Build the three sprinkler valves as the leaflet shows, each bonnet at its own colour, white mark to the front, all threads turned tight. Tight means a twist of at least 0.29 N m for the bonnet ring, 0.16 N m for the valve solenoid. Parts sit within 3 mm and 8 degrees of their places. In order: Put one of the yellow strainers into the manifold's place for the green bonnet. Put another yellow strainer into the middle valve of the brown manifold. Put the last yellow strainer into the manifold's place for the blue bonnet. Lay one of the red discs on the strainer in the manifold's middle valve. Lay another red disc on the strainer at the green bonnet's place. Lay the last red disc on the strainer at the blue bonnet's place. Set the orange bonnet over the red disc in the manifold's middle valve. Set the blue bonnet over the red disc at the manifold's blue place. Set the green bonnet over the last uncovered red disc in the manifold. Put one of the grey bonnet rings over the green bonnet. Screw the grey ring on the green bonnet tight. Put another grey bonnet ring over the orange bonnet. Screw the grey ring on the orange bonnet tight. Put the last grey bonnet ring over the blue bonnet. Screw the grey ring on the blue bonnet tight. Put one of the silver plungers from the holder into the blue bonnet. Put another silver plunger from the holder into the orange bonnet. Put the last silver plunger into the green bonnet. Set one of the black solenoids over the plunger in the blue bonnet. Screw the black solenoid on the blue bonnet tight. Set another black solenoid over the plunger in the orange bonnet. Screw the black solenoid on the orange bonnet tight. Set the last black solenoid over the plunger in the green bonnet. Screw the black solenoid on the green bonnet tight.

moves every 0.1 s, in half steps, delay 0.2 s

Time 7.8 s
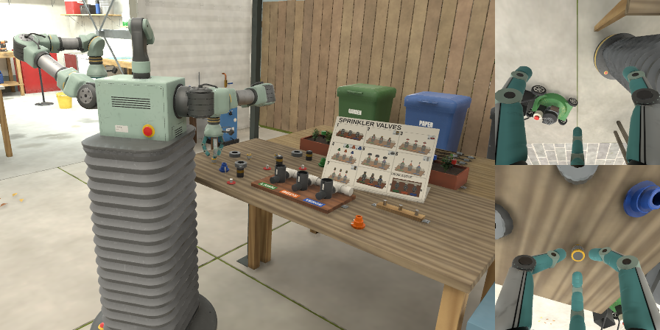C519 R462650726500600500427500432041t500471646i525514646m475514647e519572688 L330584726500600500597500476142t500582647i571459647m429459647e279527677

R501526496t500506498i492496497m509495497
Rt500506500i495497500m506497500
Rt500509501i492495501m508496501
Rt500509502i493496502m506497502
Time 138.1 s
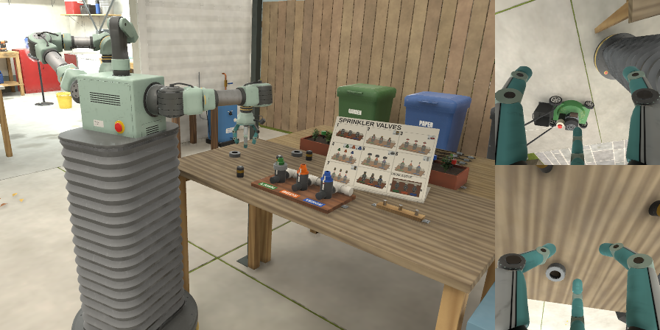C519 R497638735500600499420499440075t500454647i540523647m460523646e508569670 L335584752500600500588500453142t500582647i571459647m429459647e274527717

R457556582501420499500
R474550548501428499500
R489540520501444499500
R497524506503464500500
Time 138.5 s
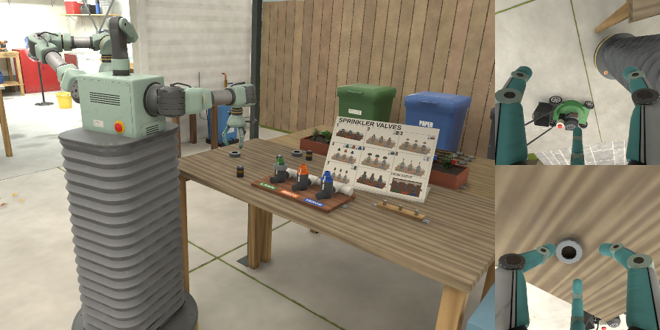C519 R487647753500600499456499410075t500454647i540523647m460523646e494574685 L335584752500600500588500453142t500582647i571459647m429459647e274527717

hold
R500504497
hold
hold
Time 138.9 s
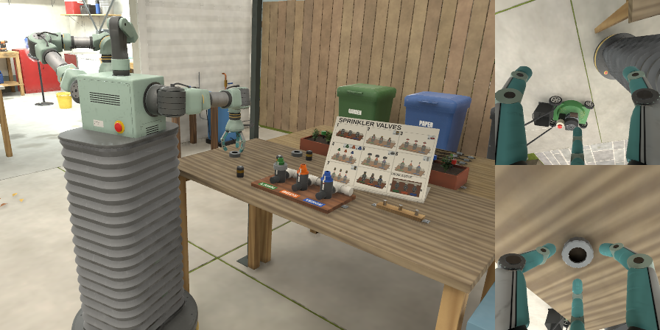C519 R486651755500600500476500403075t500454647i540523647m460523646e492576686 L335584751500600500588500453142t500582647i571459647m429459647e274527717

hold
hold
hold
hold
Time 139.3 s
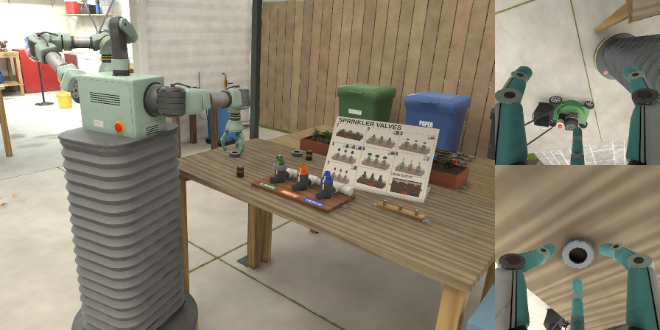C519 R486651755500600500476500403075t500454647i540523647m460523646e492576686 L335584752500600500588500453142t500582647i571459647m429459647e274527717

R501498496
R503498494
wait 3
R501510496
R501524496t500504500i496498500m504498500
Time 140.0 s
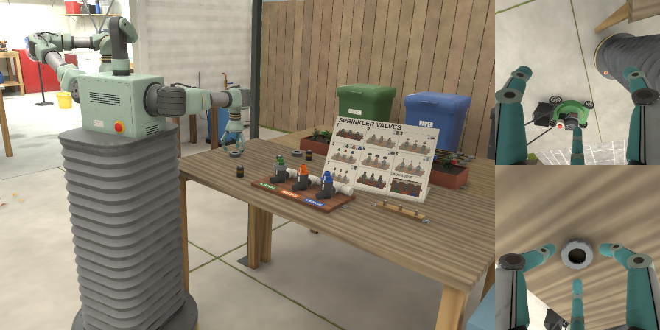C519 R486652755500600500475500403075t500454647i540523647m460523646e493576686 L335584752500600500588500453142t500582647i571459647m429459647e274527717

R501532496t500506499i492496499m508496499
R501530496t500503500i497498500m503499500
Rt500509500i492495500m507496500
Rt500503500i497498500m503498500
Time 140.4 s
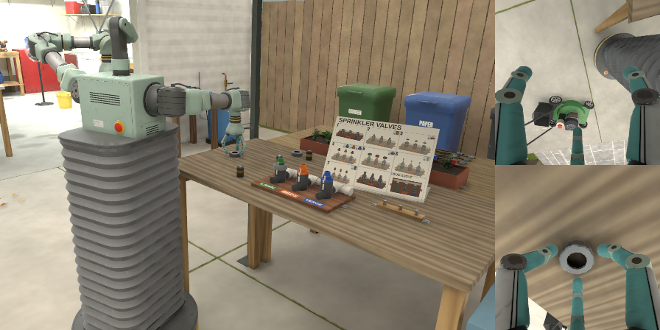C519 R487656755500600500475500403065t500459646i535520646m465520646e492579686 L335584752500600500588500453142t500582647i571459647m429459647e274527717

R499498496500500500500t500512498i485491496m515491497
R499498496t500505500i495497500m504497500
Rt500501500i499500500m500499500
Rt500509498i489494497m511493497
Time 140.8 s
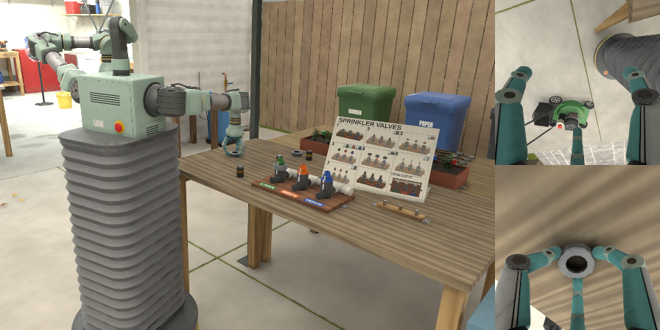C519 R487657755500600500475500403053t500464646i529517646m470518646e492580686 L335584752500600500588500453142t500582647i571459647m429459647e274527717

Rt500519493i477487490m523486490
R501494496500498500500t500525490i471483485m530482485
R504476490500492500500t500524491
R510454479500482500500i473484486
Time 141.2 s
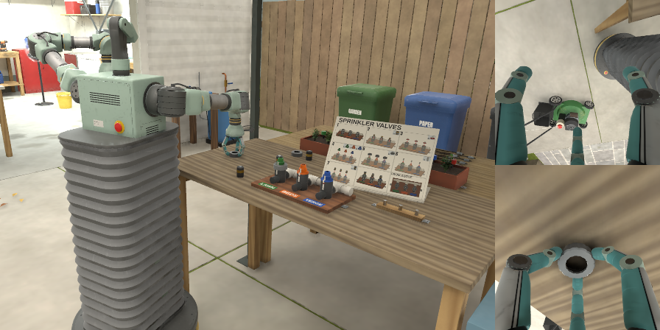C519 R487657755500600500476500403051t500466646i528516646m470517646e491580686 L335584752500600500588500453142t500582647i571459647m429459647e274527717

R531434446500466500500
R551426410500452500500
R571430379500444500500
R580438362499440501500
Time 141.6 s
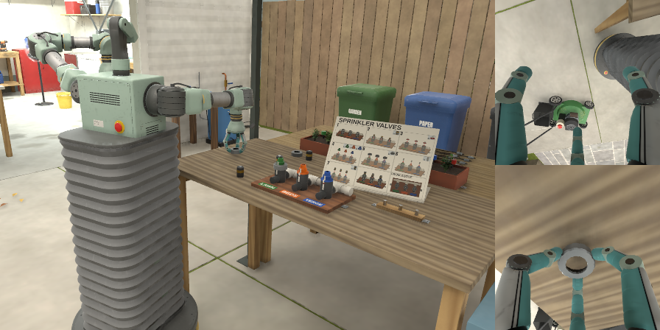C519 R491649749501600500491500400051t500466646i527516646m470518646e500573680 L335584752500600499588500453142t500582647i571459647m429459647e274527717

R584448355499440501500
R584452352499440501500
R583454353499440501500
R583454353499440501500
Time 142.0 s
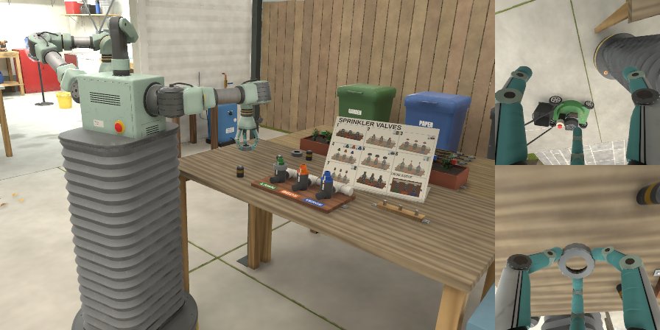C519 R505639726501600500526500403051t500466646i527516646m470518646e516564657 L335584751500600500588500453142t500582647i571459647m429459647e274527717

R584454355499440501500
R584454355500440500500
R584454355500438500500
R583452353500438500500
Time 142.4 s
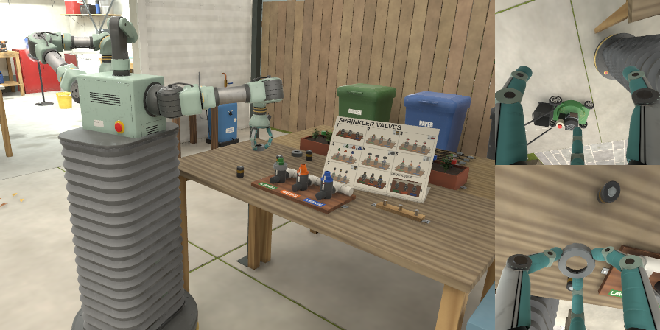C519 R519632702500600500557500418051t500466646i527516646m470518646e524559632 L335584751500600500588500453142t500582647i571459647m429459647e274527717

R583452353497438500500
R583454353497440500500
R583454356497440500500
R584454355500440500500
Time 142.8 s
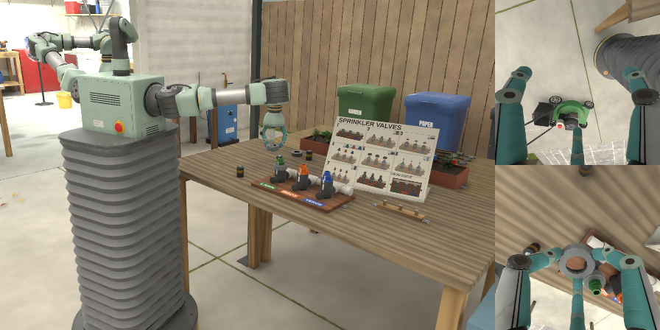C519 R534624677500600500582500443051t500466646i527516646m470518646e524557608 L335584751500600500588500453142t500582647i571459647m429459647e274527717

R584458355500438500500
R583466356500438500500
R577494368499438499500
R566524384499440499500
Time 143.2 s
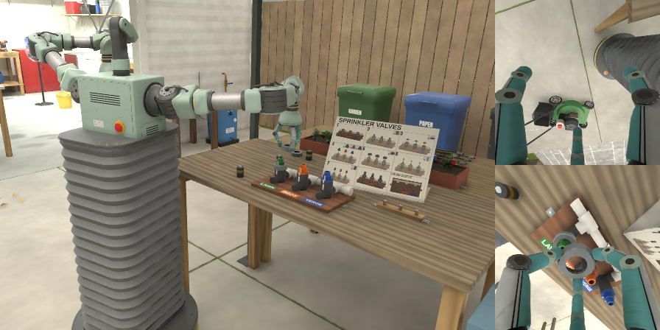C519 R548618653500600501597500475051t500466646i527516646m470518646e521562588 L335584751500600500588500453142t500582647i571459647m429459647e274527717

R546556418497442497500
R527570454499446499500
R510564482499462499500
R501544496499478499500
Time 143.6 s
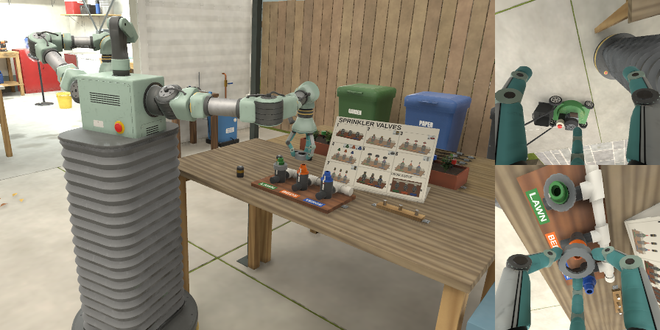C519 R558625638500600501600500509051t500466646i527516646m470518646e518568580 L336584751500600500588500453142t500582647i571459647m429459647e274527717

R499524499i474483487
hold
hold
hold
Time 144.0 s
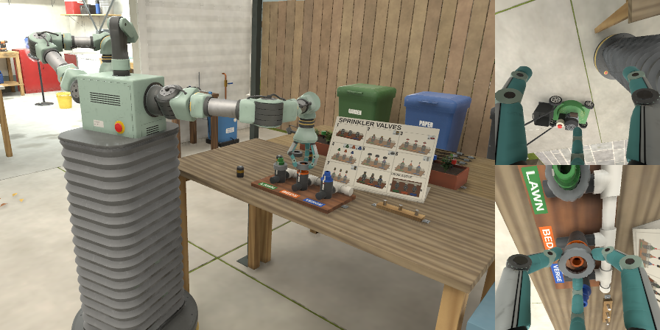C519 R558631637500600500598500518051t500466646i528516646m471518646e518569580 L336584751500600500588500453142t500582647i571459647m429459647e274527717

hold
hold
R496496501
hold
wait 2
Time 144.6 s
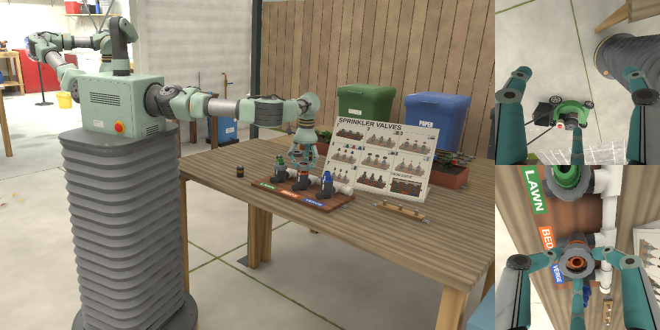C519 R558631638500600500598500518051t500466646i528516646m471518646e518569580 L336584751500600500588500453142t500582647i571459647m429459647e274527717

hold
R496498501
R496502501
R494506503
R496508501
R497510500
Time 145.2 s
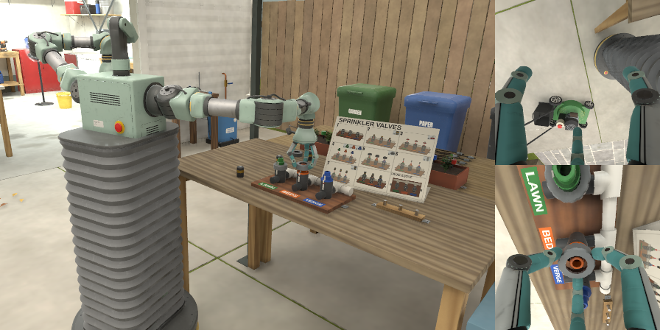C519 R558632638500600500598500518051t500466646i528516646m471518646e518569580 L336584751500600500588500453142t500582647i571459647m429459647e274527717

R499510499
R499512499
R499512499m528481486
R499512499
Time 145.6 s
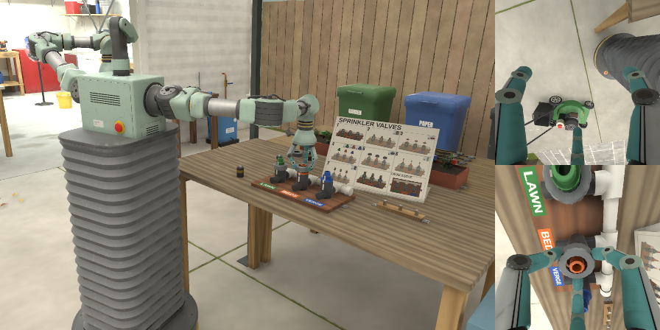C519 R558634638500600500598500518051t500466646i528516646m471518646e518569580 L336584751500600500588500453142t500582647i571459647m429459647e274527717

R499510499
R499514499
R499498499
hold
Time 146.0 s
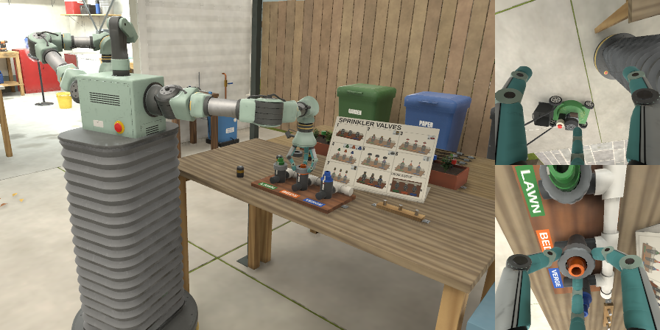C519 R558635638501600500598499518051t500466646i528516646m471517645e518569581 L335584751500600500588500453142t500582647i571459647m429459647e274527717

hold
hold
hold
hold
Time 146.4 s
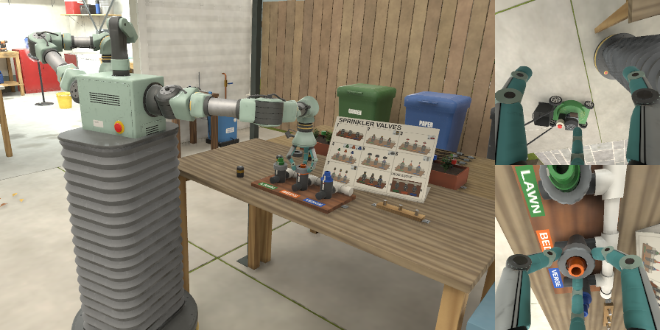C519 R558635639501600500598500518051t500465646i528516646m471517645e518569581 L336584751500600500588500453142t500582647i571459647m429459647e274526717

R499498496
R500498494503500503500
R501496493504500504500
R501500493
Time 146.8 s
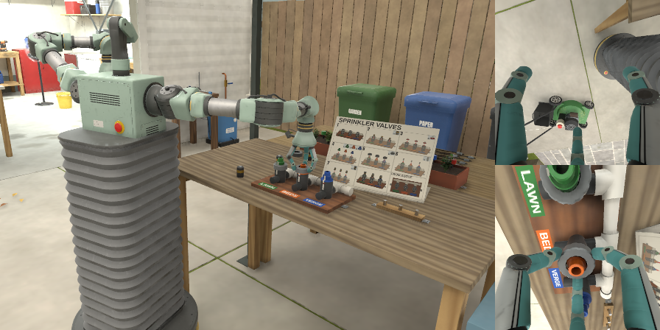C519 R558635638500600500598500518051t500465646i528516646m471517645e518569580 L335584751500600500588500453142t500582647i571459647m429459647e274527717

R500506494504500501500
R500510497
R499514496
R499518496
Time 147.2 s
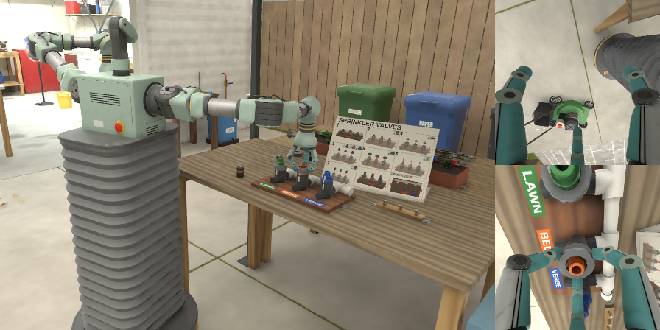C519 R558635638499600502598501518051t500465646i528516646m471517645e518569580 L335584751500600500588500453142t500582647i571459647m429459647e274527717

R501498499500500500500
R500498497i473486487m526482488
hold
hold
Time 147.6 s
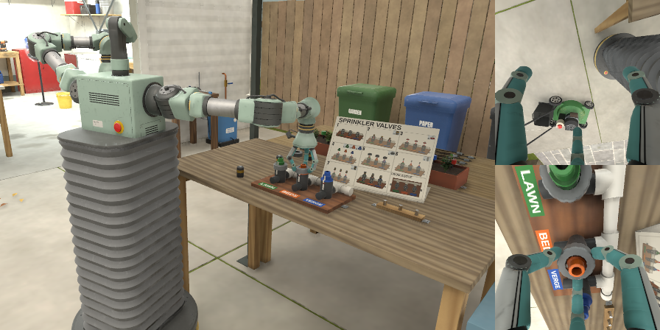C519 R558635638500600502598500518051t500465646i528515646m471517645e518569580 L335584751500600500588500453142t500582647i571459647m429459647e274527717

hold
hold
R496494499501500501500
R497494497501500504500
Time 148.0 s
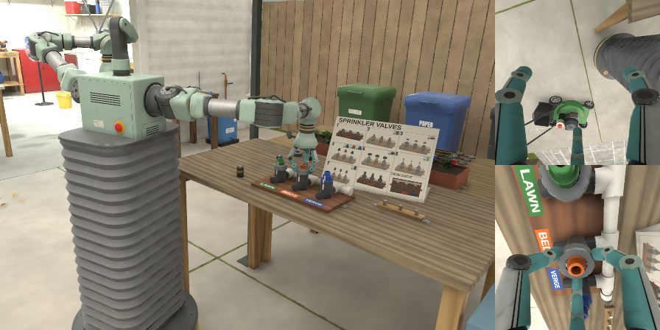C519 R559636638499600502598500518051t500465646i527516646m470517646e518569579 L336584751500600500588500453142t500582647i571459647m429459647e274527717

R500494497501500507500
R500498497
R500504497
R497508497i474484487m528482486
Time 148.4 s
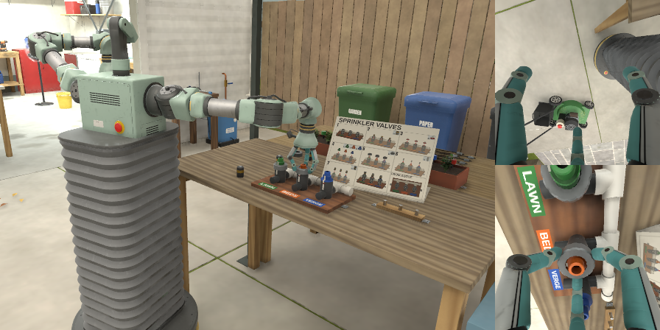C519 R558636638497600503598503518051t500465646i527516646m470517646e518569580 L335584751500600500588500453142t500582647i571459647m429459647e274527717

R497510497
R497512497
R497516497
Ri473485486m528484486
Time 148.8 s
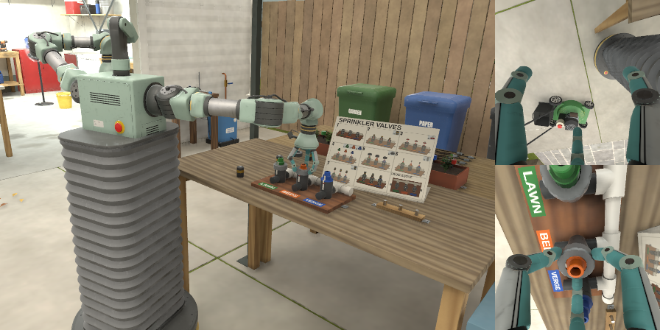C519 R559637638496600503598503518051t500465646i527516645m470516646e518569580 L335584751500600500588500453142t500582647i571459647m429459647e274527717

R500498497500500500500
R499498496
Ri472485486m527483488
hold
